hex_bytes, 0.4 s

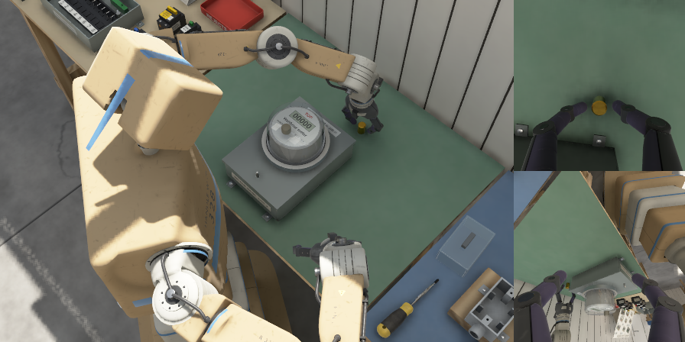R 70 1239 541, -10 85 51, -99 -6 -10, 96, tips 0 -56 146, 0 56 147. L 202 1410 975, 10 99 14, 80 0 -60, 36, tips 0 27 146, 0 -26 146. Base. Camera 1439, -5 86 51, 100 6 0

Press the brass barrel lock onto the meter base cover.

8008008008008008003DD8008008008008008007FE7FF80F800800800D318007CF7F580083B7FD800800800
